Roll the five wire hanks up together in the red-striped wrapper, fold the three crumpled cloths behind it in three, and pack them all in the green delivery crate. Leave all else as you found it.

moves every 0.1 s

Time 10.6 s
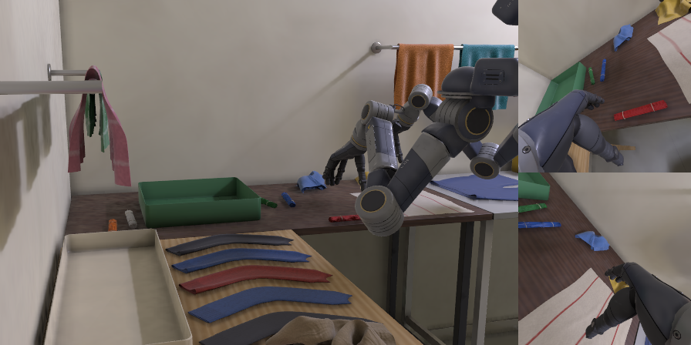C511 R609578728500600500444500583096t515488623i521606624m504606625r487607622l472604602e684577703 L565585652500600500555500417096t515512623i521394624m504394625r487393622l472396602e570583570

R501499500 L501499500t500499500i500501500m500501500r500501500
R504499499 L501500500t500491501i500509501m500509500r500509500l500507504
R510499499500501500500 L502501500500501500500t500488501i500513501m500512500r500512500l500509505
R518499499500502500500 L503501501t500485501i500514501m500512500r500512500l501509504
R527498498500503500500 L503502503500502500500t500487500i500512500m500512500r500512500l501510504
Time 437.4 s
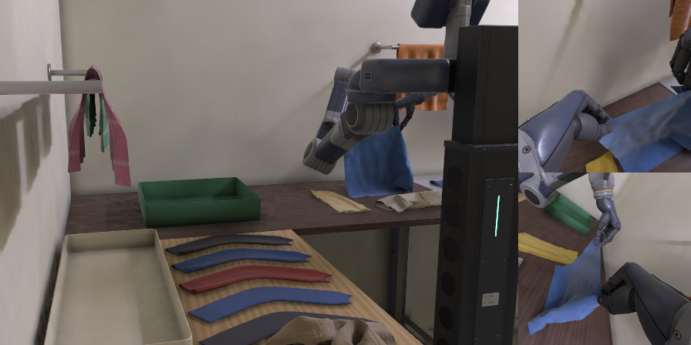C511 R628558774483598502402483509000t515541624i519551626m504543623r487547622l473549609e693557720 L582559762529595513526505403000t515462626i521448626m504449626r488453622l472451610e548570684

R500510508502500500500 L499510507502500501500
R499514509503501500500 L499514509503500501500e498507495
R500516509503501500500 L499516509503500501500
R501516506504501500500 L500517506504500500500
R502517502505501500500 L501517502505500501500
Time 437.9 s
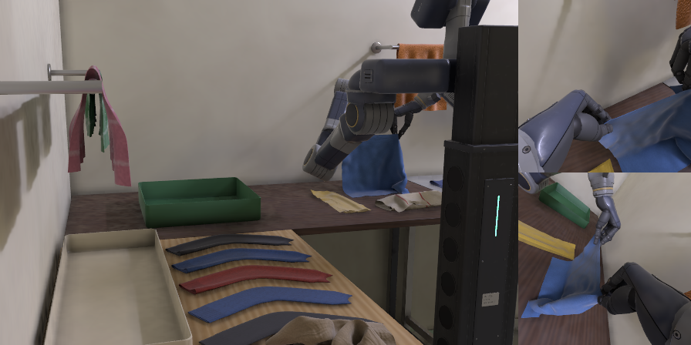C511 R628567779483598508402482510000t515541624i519551626m504543623r487547622l473549609e693560718 L582567767527594518525511404000t515462626i521448626m504449626r488453622l472451610e548574681

R503518497506502501500 L502518497507500502500
R504518492506503501500 L504518493507500502500
R505518489506503502500 L504518489507500501500
R504517487506503502500 L503517487507500501500
R503517485506503503500 L503517485507500502500
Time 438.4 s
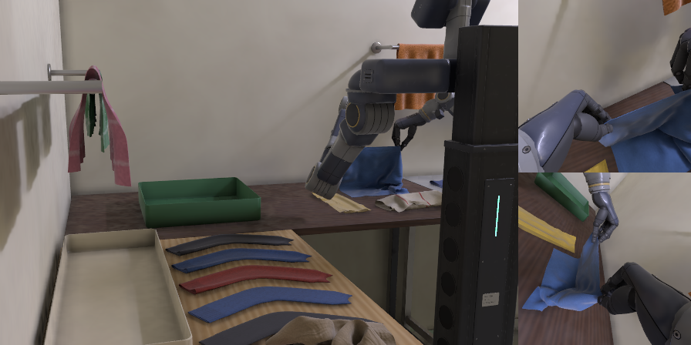C511 R630577775481596520403478513000t515541624i519551626m504543623r487547622l473549609e697573710 L584577763524592530525525406000t515462626i521448626m504450626r488453622l472451610e549586671

R504516484505503503500 L503516484506500502500
R504515483504503503500e507522477 L503515483505500501500
R503514483504503504500 L502515483505500501500
R503515483504503504500 L502515483505500501500
R502515482503503504500 L502515482505500501500
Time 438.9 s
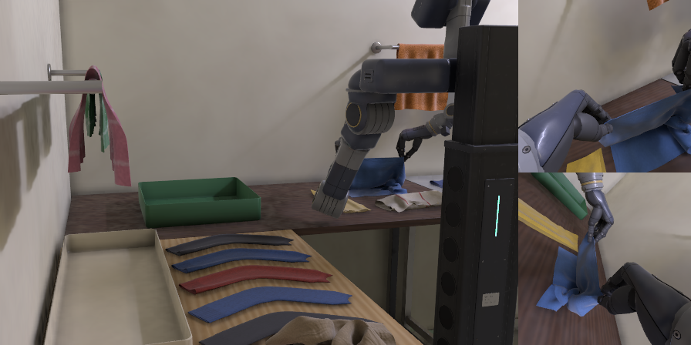C511 R632586766476593529406470517000t515541624i519551626m504543623r487547622l473549609e700587696 L586585754522589540524534409000t515462626i521448626m504450626r488453622l472451610e552597656

R502515482503504504500 L501515482505500502500
R501515482503505504500 L501515482505500502500
R501514483503505504500 L501514482505500501500
R501513483503505504500 L500514483505500501500
R501512484503505503500 L501513485504500501500
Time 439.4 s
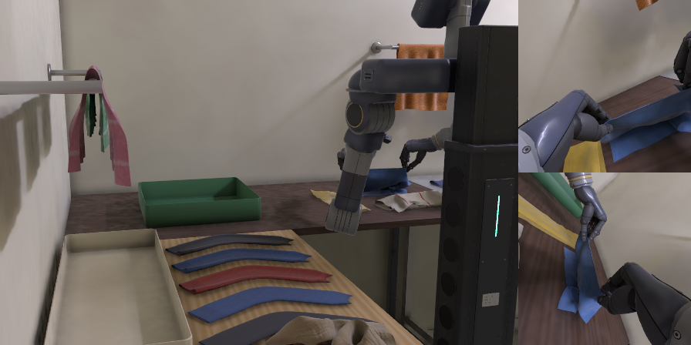C511 R632593757472589537411462523000t515541624i519551626m504543623r487547622l473549609e696599678 L586594745519586548523543413000t515462626i521448626m504450626r488453622l472451610e559605638

R500510487503505502500 L501511487504500501500
R500508491502503502500 L500507490
R500505494501502501500 L500505493502500501500
R500502496
L500500499500500500500
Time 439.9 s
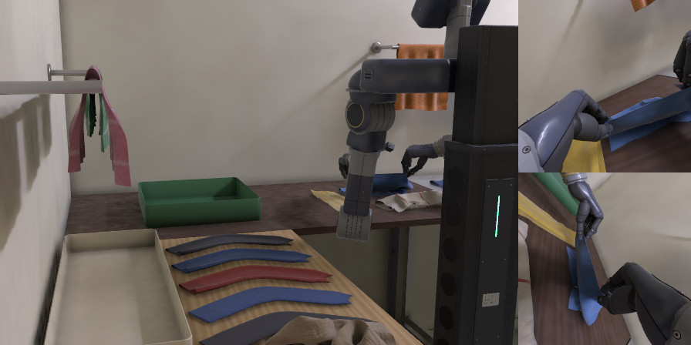C511 R633596754472587540413459526000t515541624i519551626m504543623r487547622l473549609e691603668 L586597742518584551523547415000t515462626i521448626m504450626r488453622l472451610e565607628

hold
hold
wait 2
R500501498500501501500 L500500498
R500503497500502502500 L500502498
R501505495500503502500 L500503497501500500500
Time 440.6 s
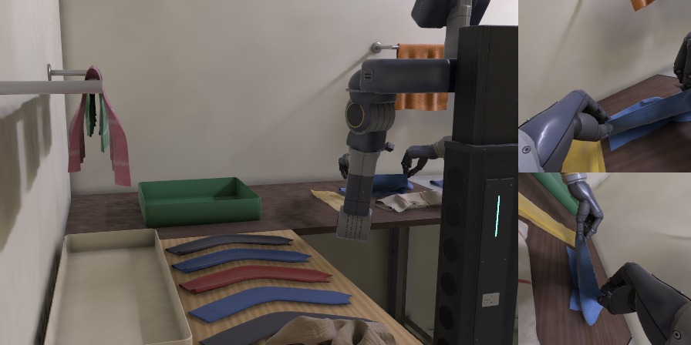C511 R633597754471587540414458528000t515541624i519551626m504543623r487547622l473549609e690604667 L587597742518584551523547415000t515462626i521448626m504450626r488453622l472451610e565607628

R501507494500504502500 L500504496502500500500
R501509493500506503500 L500506494502500501500
R501510491500507504500 L501507493502500501500
R501510491500508505500 L501508493502500500500
R501509492500509505500 L501509493502500500500
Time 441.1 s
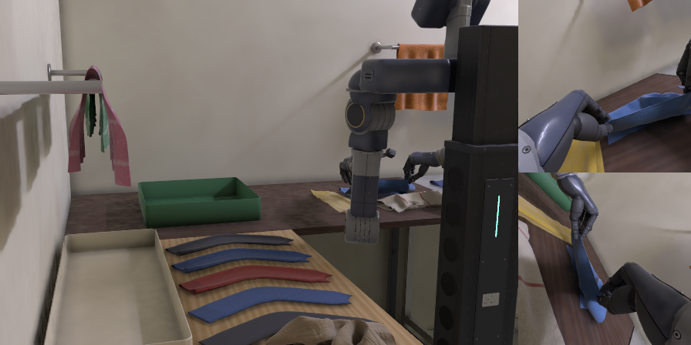C511 R633602750470585543419454536000t515541624i519551626m504543623r487547622l473549609e681607654 L587600740518583554522550416000t515462626i521448626m504450626r488453622l472451610e570607621

R501509492499511505500 L502509492503500501500
R501507493499512506500 L502509492503500501500
R501506493498512506500 L502509492503500501500
R501505494498512506500 L501508492
R500505494498513507500 L501508492502500501500
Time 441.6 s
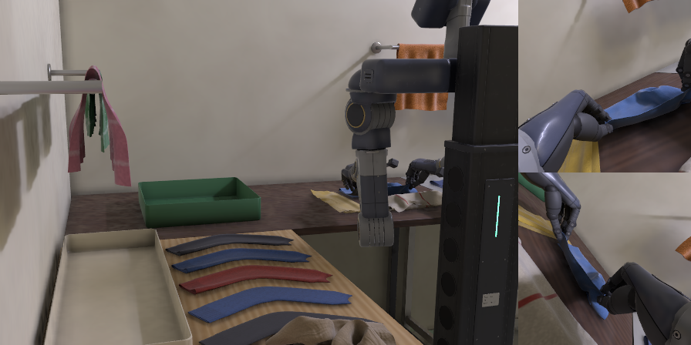C511 R634606747471583548436446555000t516541624i519551626m504543623r487547622l473549609e668606639 L588605736516580558521554419000t515462626i521448626m504450626r488453622l472451610e577606612

R500504494498513507500 L502507492503500500500e514496486
R501503494499511506500e476491479 L502506493e513496488
R501503495499509505500 L502504495501500501500
R500502497499507503500 L501503497501501501500
R500501498499505502500 L501502497
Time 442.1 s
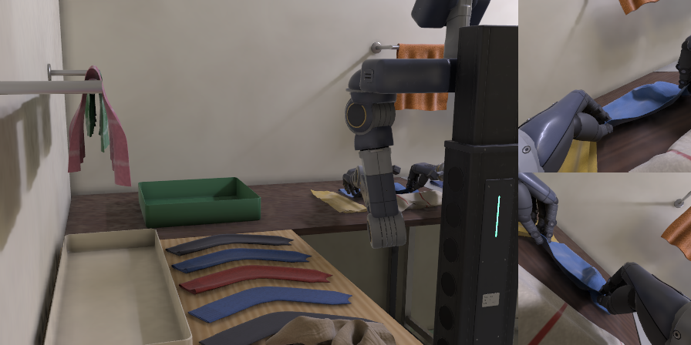C511 R634608745472581551454442567000t515541624i519552626m505543623r487547622l473549609e657602629 L588608733516578560521557421000t515462626i521448626m504450626r488453622l472451610e582605606

hold
R500500499
R500500499
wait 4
L501500500
hold
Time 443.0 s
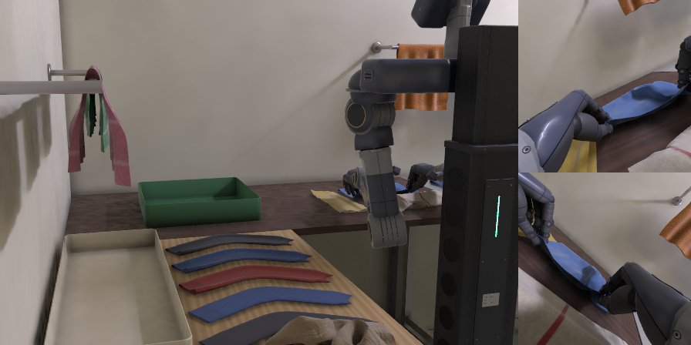C511 R634608745472581551455442568000t515541624i519552626m505543623r487547622l473549609e656602628 L589609733516578560521557420000t515462626i521448626m504450626r488453622l472451610e582605606

hold
hold
R500499500500501500500t501515494i501489496m500502500r500502500l499501500
R499498501500502500500t500503498i502501500m499510502r500508500l499505500
R499497501500503501500t500491500i501511500m499518502r500515500l499517501
R499497502499505501500t499486500i500514499m499521502r500516500l499517500
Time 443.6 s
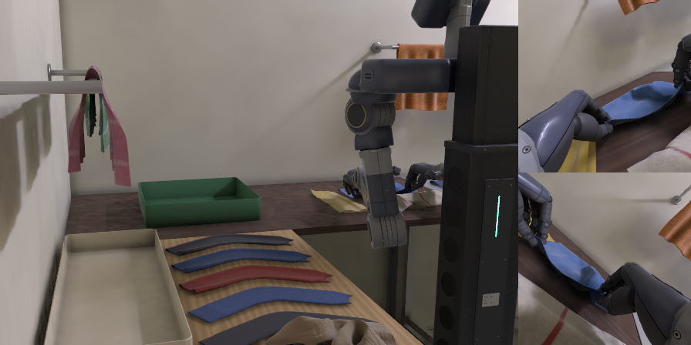C511 R634608745473581552457442569000t515540624i521555626m504552624r487555622l471556610e656602628 L589609733516578560521557420000t515462626i521448626m504450626r488453622l472451610e582605606

R498497503499506501500t500485501i499514499m500516501l501512499
R498496504499506501500t500492500i500507499r500506500l501505499
R498496503499505501500t500498500i500501500m501502500
R499496503500505501500
R499497502500504501500m500499500
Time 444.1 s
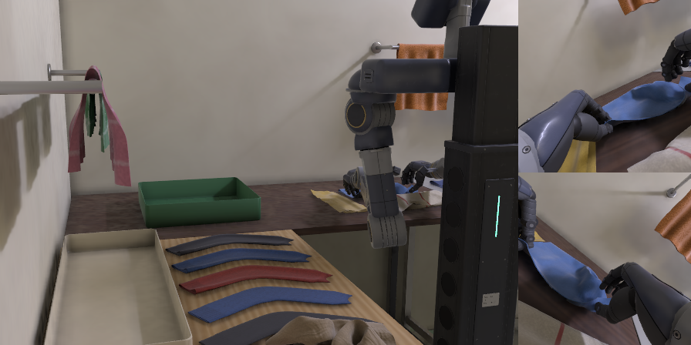C511 R633606747477582553466443574025t515527624i521567625m504567625r487567622l472568609e653601628 L589609733516578560521557420000t515462626i521448626m504450626r488453622l472451610e582605606

R499498501
R500499500500501500500
R500499500
hold
hold
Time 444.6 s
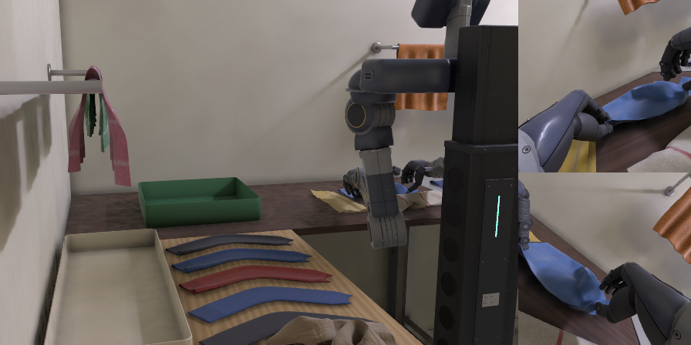C511 R633606748478582553468443575024t515527624i521566625m504566625r487567622l472568609e652601628 L589609733516578560521557420000t515462626i521448626m504450626r488453622l472451610e582605606

hold
hold
R501500499
hold
hold
hold
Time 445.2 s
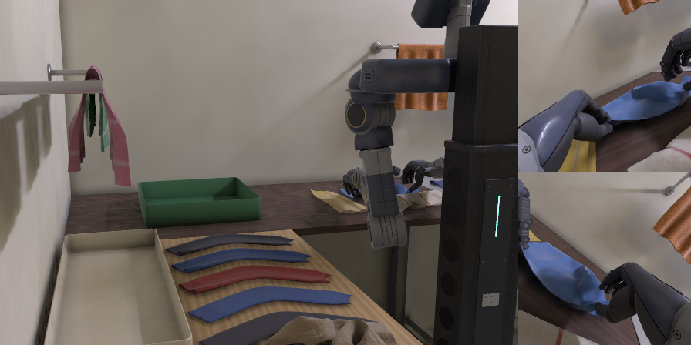C511 R633606748478582553468443575024t515527624i521566625m504566625r487567622l472568609e652601628 L589609733516578560521557420000t515462626i521448626m504450626r488453622l472451610e582605606

hold
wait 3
Re508503501
R500500499e514505501
Rt500495500i500505500m500505500r500505500l500506500e513504502
R501498499499500500500t500490500i500510500m500511500r500511500l500511500
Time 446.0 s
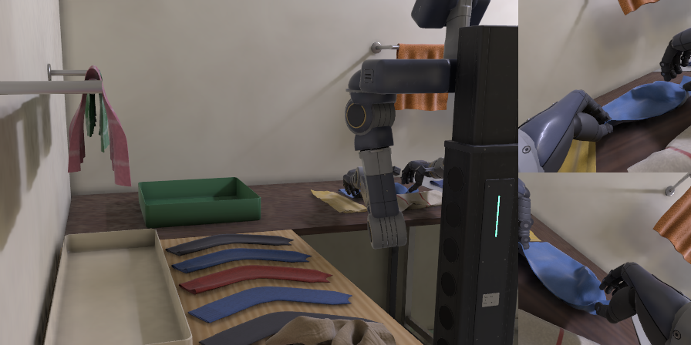C511 R633606748478582553468443575026t515526624i521568625m504567625r487568622l472570609e656602628 L589609733516578560521557420000t515462626i521448626m504450626r488453622l472451610e582605606

R501495499497500499500
R502492500495500498500t500494500
R503490500493500497500i500502500
R505490500491499496500
R507492501490499496500
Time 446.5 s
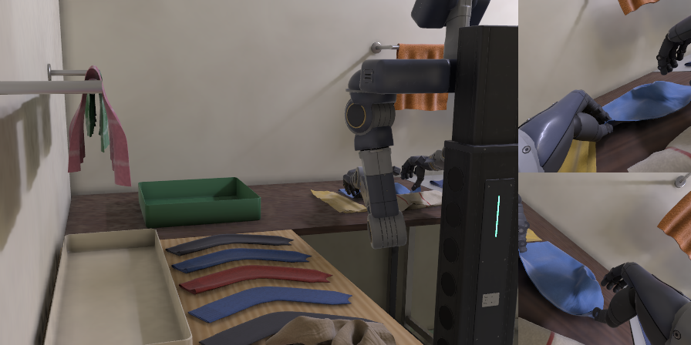C511 R634602748481588544465453581045t515517624i521577625m504577625r487578622l472579609e663606637 L589609733516578560521557421000t515462626i521448626m504450626r488453622l472451610e582605606

R509495503489499495500
R510496504489499495500e570498554
R510497505490499496500
R507496505492499497500
R506496504494499498500
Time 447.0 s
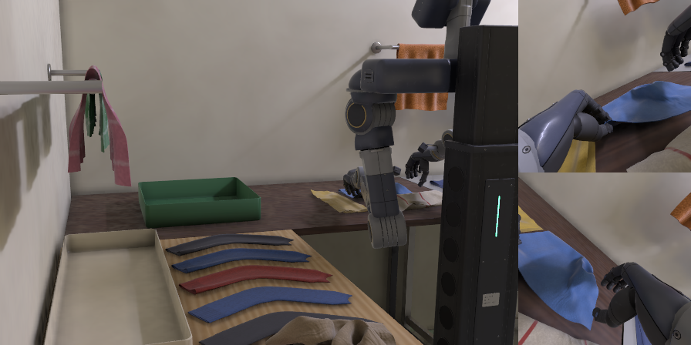C511 R639601750488595527461470587045t515517624i521577625m504577625r487578622l472579609e692605662 L589609733516578560520557420000t515462626i521448626m504450626r488453622l472451610e582605606

R504497502496499498500
L500499499
R500499500499500500500
hold
R500499499
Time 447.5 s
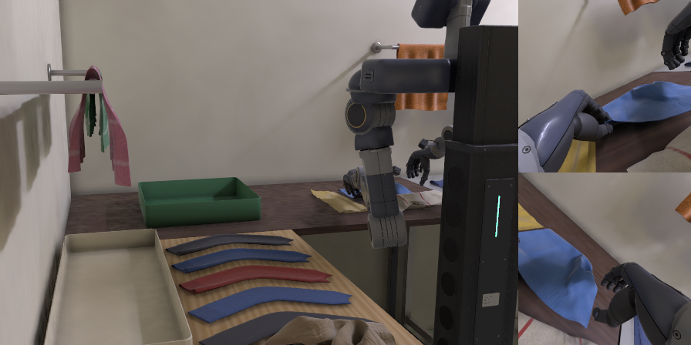C511 R640600750490597522459476588045t515517624i521577625m504577625r487578622l472579609e695603667 L589609733516578560520557420000t515462626i521448626m504450626r488453622l472451610e582605606

hold
Re494502497
Re487505495
Re484506495
Re484505495
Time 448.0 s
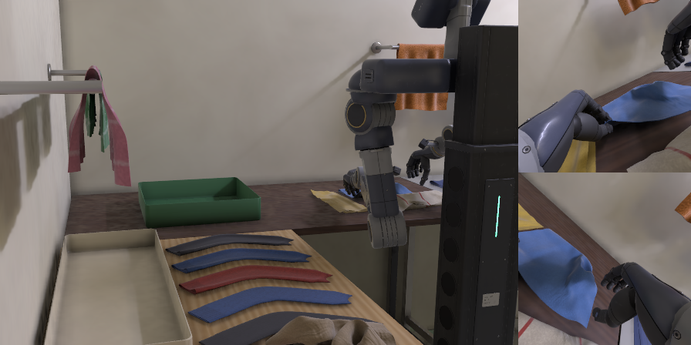C511 R640600750490597522459476588045t515517624i521577625m504577625r487578622l472579609e691604665 L589609733516578560521557420000t515462626i521448626m504450626r488453622l472451610e582605606

Rt500504500i500496500m500497500r500496500l500496500e486504495
R498499498501500501500t500506500i500495500m500495500r500495500l500494500 L500498499
R496499497502500502500i500495500m500495500r500494500 L499497500500500499500
R493499495502501503500t500504500i500496500m500495500r500495500l500496500 L499494501
R489498493503502505500m500499500 L499492501499500499500
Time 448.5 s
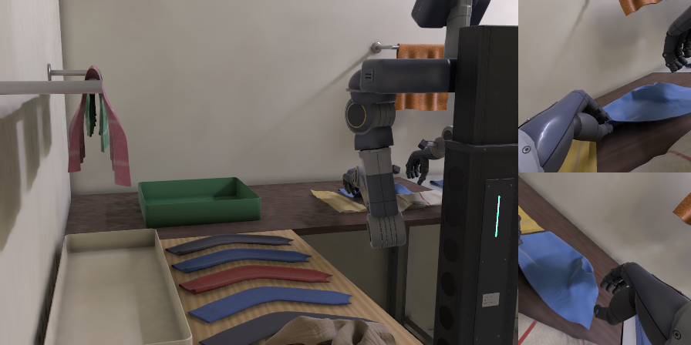C511 R639600750487596524461473588034t515523624i521571625m504571625r487571622l472573609e686606662 L589607733517578560521557420000t515462626i521448626m504450626r488453622l472451610e582605607

R485498490504502507500t500501500m500498500 L498489502498501498500
R483498489504502508500t500504499i500497499 L498487503
R483499489505502508500t500501500i500499500 L498487503499501498500
R483500488505502508500 L498487503498501498500
R483501488505502509500i500501500 L498486503498501497500
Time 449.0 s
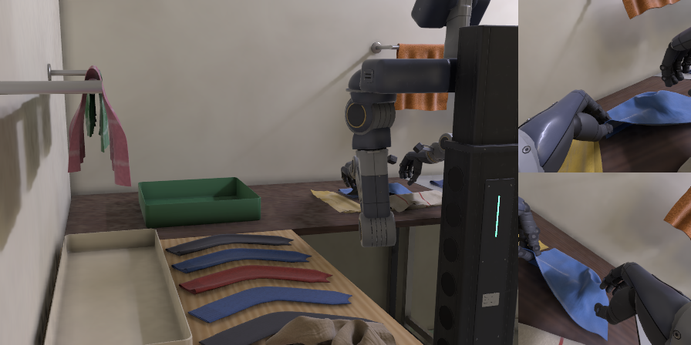C511 R630600745476592531468462587029t515525624i521568625m504570625r487570622l472572609e676607647 L588602735520579558521554418000t515462626i521448626m504450626r488453622l472451610e577607613

R483503488506501509500 L499487502
R485505487506501508500 L499489502499501498500
R486507487506501507500 L499490501498501498500
R489509489505500506500 L499492501
R491509491504500505500 L500495501
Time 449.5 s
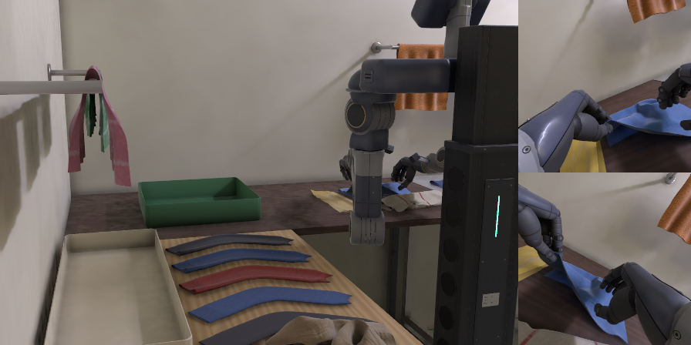C511 R621603739463583541476449582030t515524624i521569625m504569625r487570622l472572609e664603626 L587596736524580554522550416000t515462626i521448626m504450626r488453622l472451610e572607619

R495508494503500503500
R497508496501500502500
R499505498
R500503499
hold
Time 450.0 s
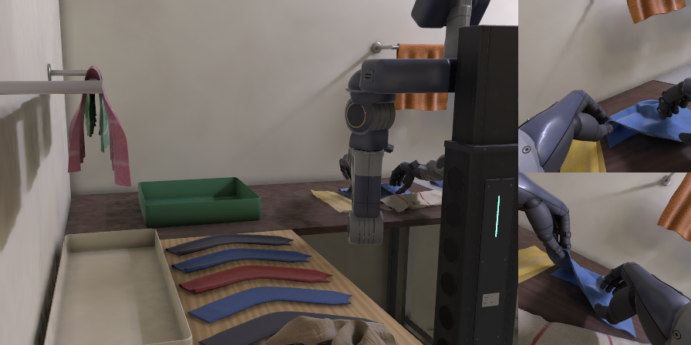C511 R619606737460581543479446581030t515524624i521569625m504569625r487570622l472572609e663601622 L587595737524580554522550416000t515462626i521448626m504450626r488453622l472451610e571607619

hold
R500499499501500500500
L500499499
hold
Rt500496500i500504500m500504500r500504500l500504500
R499500499t500494500i500506500m500506500r500506500l500506500 L500499499500501499500
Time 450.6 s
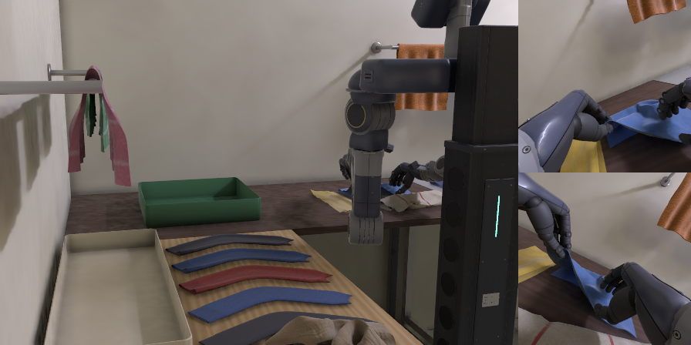C511 R619606737460580544479445581030t515524624i521569625m504570625r487570622l472572609e663600621 L587595736524580554522550416000t515462626i521448626m504450626r488453622l472451610e571607619

R496500499499499501500 L499499498501502497500
R493501500499498503500 L499500497501503495500
R490501500499497505500 L499500497501503494500
R487501499499496506500 L498500497502504494500
R485501499499496506500 L499499496502504494500
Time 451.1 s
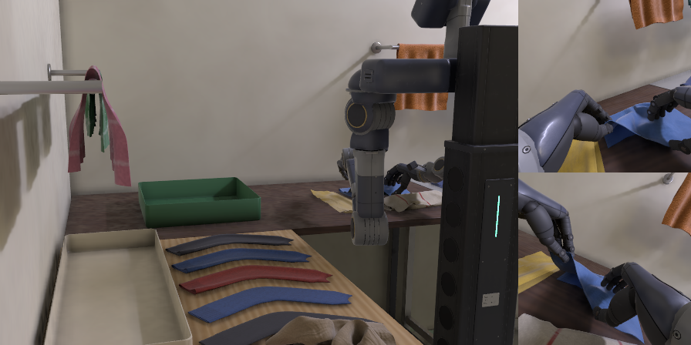C511 R614607737453579540478445581041t515519624i521575625m504575625r487576622l473578609e665602624 L587595736534577555522550416000t515462626i521448626m504450626r488453622l472451610e574607617

R484501500498496506500 L499499497501503495500
R485501501498496506500 L499499498501502496500
R487502502499497505500
R490501504500498504500
R494500506500498502500
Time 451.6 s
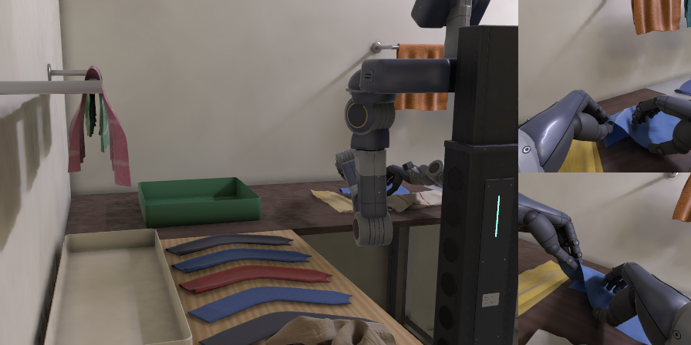C511 R606608738443575535479445581042t515519624i521575625m504575625r487576622l473578609e668604629 L586595735540574554522550416000t515462626i521448626m504450626r488453622l472451610e575607616

R496500509500499501500
R497501510
R498501510 L500499499
R499500509
R499500508
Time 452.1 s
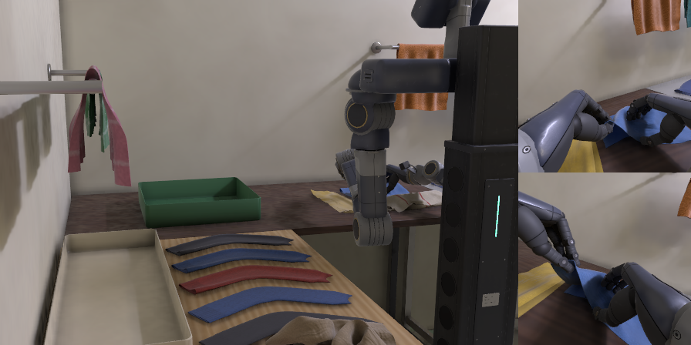C511 R604608743442574535478445581042t515519624i521575625m504575625r487576622l473578609e671606637 L586595735540574554522550416000t515462626i521448626m504450626r488453622l472451610e575607616

R499500505
R500499503
R500499501
hold
R500500499
hold
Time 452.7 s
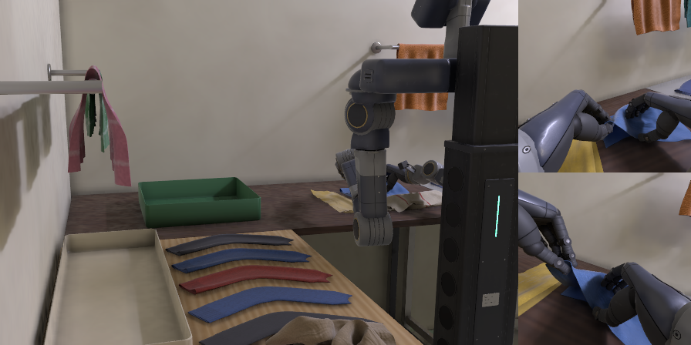C511 R604608745442574535478445581042t515519624i521575625m504575625r487576622l473578609e672607640 L586595735540574554522550416000t515462626i521448626m504450626r488453622l472451610e575607616

Ri500507500m500506500r501505500l501503500
Rm500508501r501508501l502504500
Ri500508500m500508501r501508501l501507499
Ri500508500m500508501r500508500l501507499
Ri500508500m500508501r500508500l500507499
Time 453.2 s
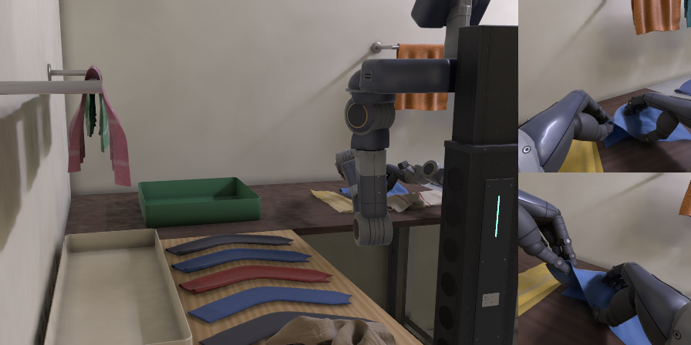C511 R604608745442574535478445581053t515518624i521586625m504587626r488586623l474586608e672607640 L586595735540574554522550416000t515462626i521448626m504450626r488453622l472451610e575607616

Ri500508499m500508500r500508500l500507498
Ri500508499m500508500r500508499l499506498
Ri500508499m500508500r499508499l499506498
Ri500508499m500508500r499508499l498506498
Ri500506499m500508499r499508499l498506498
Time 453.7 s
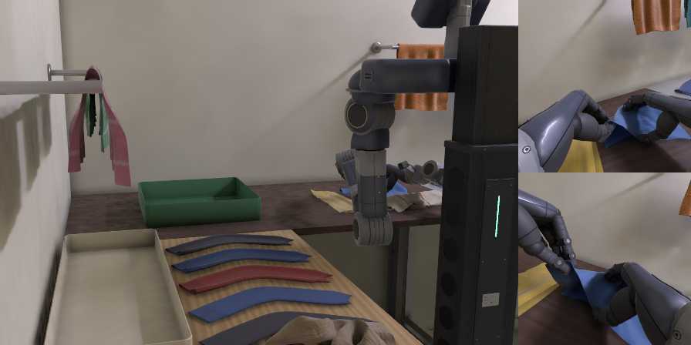C511 R604608745442574535478445581066t515518624i521599624m504599627r487600622l473596605e672607640 L586595735540574554522550416000t515462626i521448626m504450626r488453622l472451610e575607616

Ri500505499m500508499r500508498l498506497
Rm500508499r500508498l499506497
Ri500503500m500508499r500508498l499505498
Rm500508498
Ri500502500m500508498r500504499l499502499
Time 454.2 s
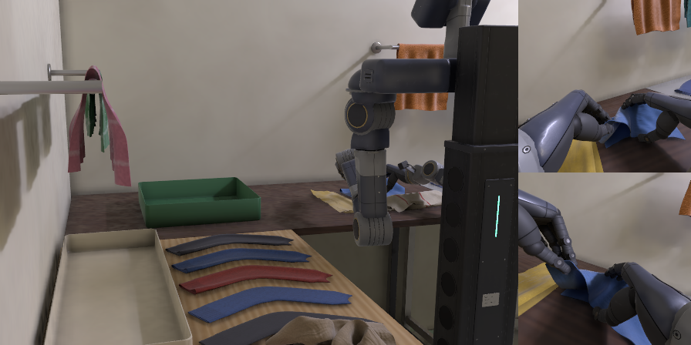C511 R604608745442574535478445581075t515518624i521604623m504612625r487611619l471604602e672607640 L586595735540574554522550416000t515462626i521448626m504450626r488453622l472451610e575607616

Ri500503499m500507498r500504499l499504498
R501499498i500503499m500505499
R501499496m500504499r499503499l499503498
R501500494r499502499l499502498 L501498499
R501500494i500501500r500502500 L501496499
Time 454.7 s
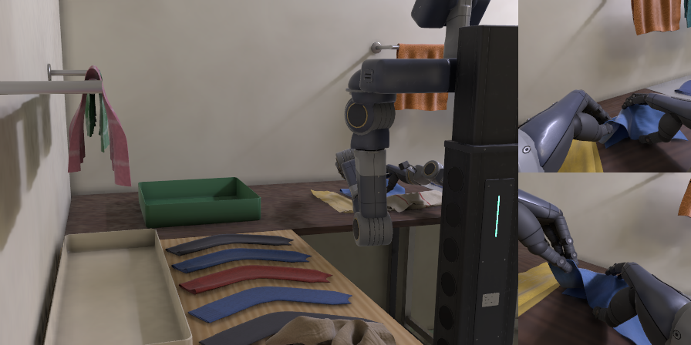C511 R604608744442574535479445581080t515519624i521607622m504619623r486616618l470607600e671606638 L587594735540574554522550416000t515462626i521448626m504450626r488453622l472451610e575607616

R502499495l500502498 L501493499
R502499495i500501500r500502500 L502491500
Ri500502500 L502488500
Rl499502499 L502486499
Ri501503499 L503486497
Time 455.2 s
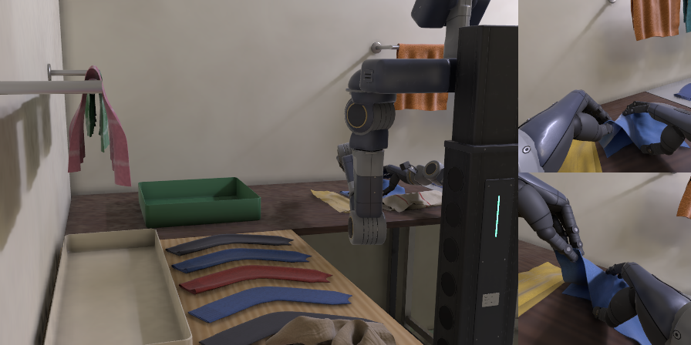C511 R605608742442574535478445581081t515519624i522610622m504620623r486618618l470607601e670606635 L587589735540574554522550416000t515462626i521448626m504450626r488453622l472451610e572607619

Ri501504498 L503487495
Ri501504498l499502498 L503489494
Ri500502499 L503492494
Rl500502498 L503494494
Rl500502498 L502496495
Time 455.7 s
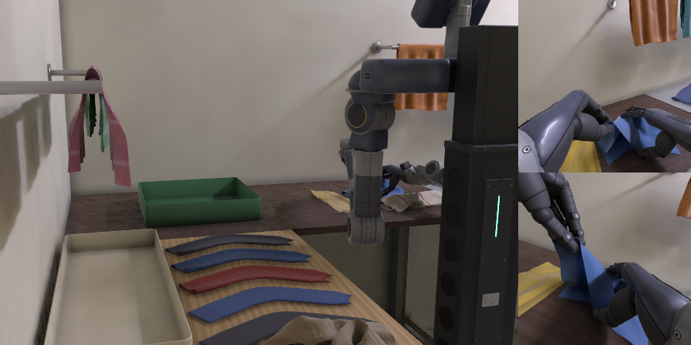C511 R605608742442574535478445581083t515519624i522614620m504620623r486618618l470607600e670606635 L589584732540574554522550416000t515462626i521448626m504450626r488453622l472451610e571607620

hold
hold
Rl499502499
hold
Ri500503499m500506498r499507496
Ri502507496m501508497r498507496l498502499
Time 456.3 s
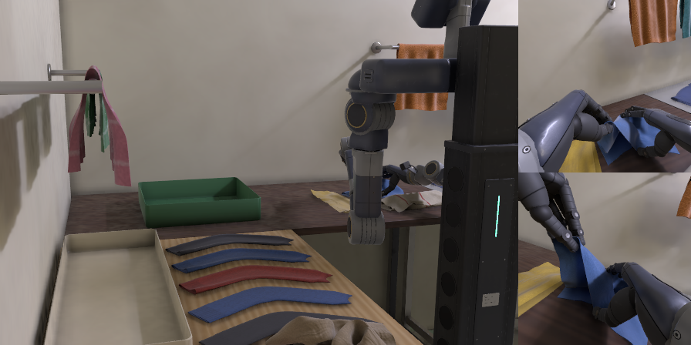C511 R605608742442574535478445581086t515519624i522617619m504623622r486622616l470609600e670606635 L589584732540574554522550416000t515462626i521448626m504450626r488453622l472451610e572607620

Ri502504497m501508496r498507496l497502499
Ri501503498m500508496r499507496
Ri501507496m500507496r499507495l498502499
Ri501507496m500507496r499507495l499502498 L501499499
Ri501505496m500507495r499507495l499502498
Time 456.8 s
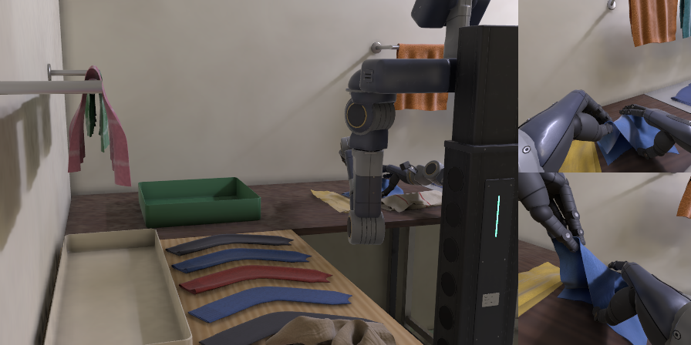C511 R605608742442574535478445581096t515518624i525626614m504635615r484633608l467610599e670606635 L589584732540574554522550416000t515462626i521448626m504450626r488453622l472451610e572607620

Ri500504497m500506496r500506495
Ri500505496r500506495l499502498
Ri500506495m500502499r500504496
Ri501505496m500502499
Ri501506495m500502499l500502498
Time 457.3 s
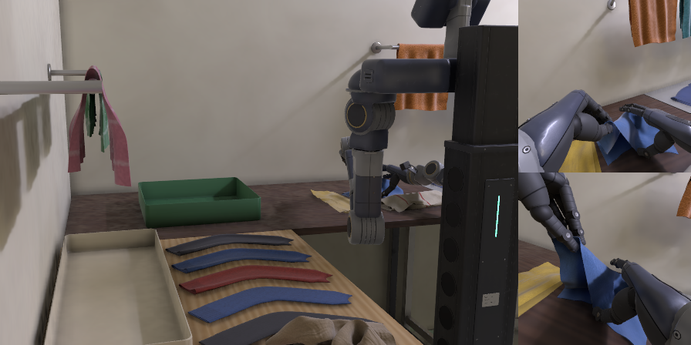C511 R605608742442574535478445581096t515518624i525634607m504641611r483640602l467609599e670606635 L589584732540574554522550416000t515462626i521448626m504450626r488453622l472451610e572607620

Ri501505495m500502499
Rm500502499
Ri500503497m500502499l499502498
Rm500502499
Rm500502499
R500499498m500502498l499502498
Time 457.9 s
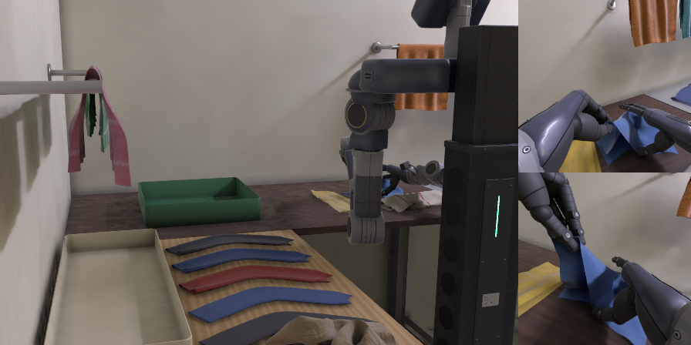C511 R605608742442574535478445581096t515519624i526639602m504645609r483641602l468608600e670606635 L589584732540574554522550416000t515462626i521448626m504450626r488453622l472451610e572607620

R499499497m500503498
R497499495
R496499494l499502498
R495499494
R493499494
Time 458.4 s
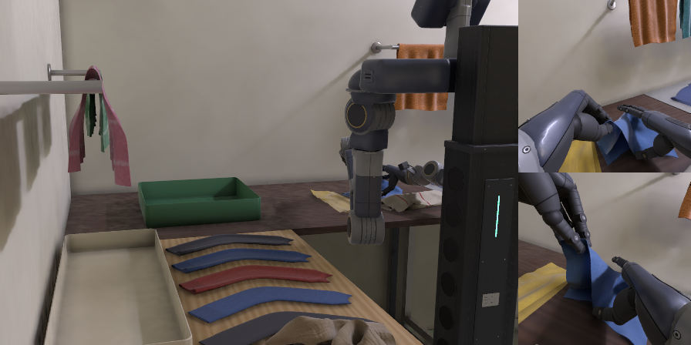C511 R603608740443574535478445581096t515519624i526639602m504648607r483641602l468606601e670605634 L589584732540574554522550416000t515462626i521448626m504450626r488453622l472451610e572607620

R492499495l500502498
R492499496
R492499498
R492499500l499502499
R492500501
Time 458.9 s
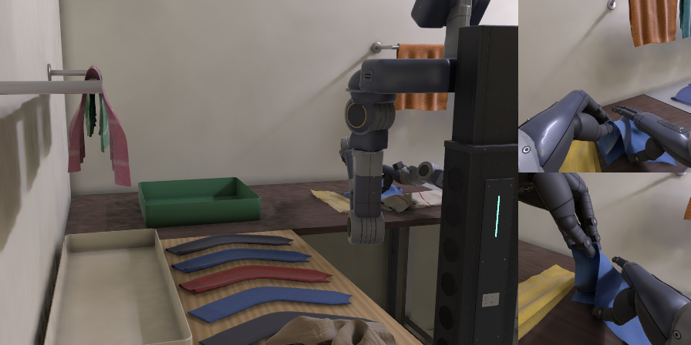C511 R598608739443574535478445581096t515519624i526639602m504648607r483641602l468606601e670606635 L589584732540574554522550416000t515462626i521448626m504450626r488453622l472451610e572607620

R493500503
R495499505l499502498
R497500507l499502498
R498500508
R499500508
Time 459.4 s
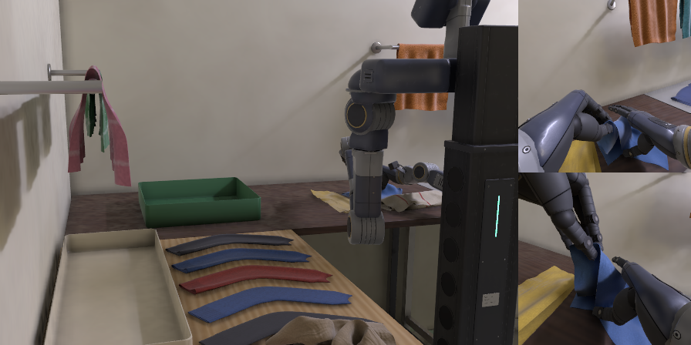C511 R596608743443574535478445581096t515519624i526639602m504648607r483641602l468607601e673607642 L589584732540574554522550416000t515462626i521448626m504450626r488453622l472451610e572607620

R500500507l500502498
R501500507
R504499506
R506499505l499502499
R508499504
